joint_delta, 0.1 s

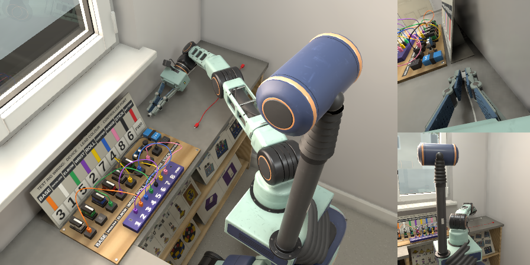R joints 32 85 -3 30 56 105 53, 620 -118 20, 1 91 -42, 100 -2 0, 11. Torso joints 217. Base. Camera -216 727 1187, 40 -54 -74, -81 -59 0

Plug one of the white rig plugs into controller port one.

R500487498522498494489489 B500500500
